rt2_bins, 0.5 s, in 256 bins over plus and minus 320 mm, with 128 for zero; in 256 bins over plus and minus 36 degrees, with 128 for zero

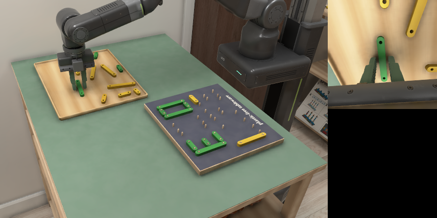R 797 14 22, 0 0 -100, -100 2 0, 24. Base. Camera 932 1029 654, -33 -74 -59, -92 39 3

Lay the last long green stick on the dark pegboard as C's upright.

0 128 128 127 128 128 128 255 128 128 128
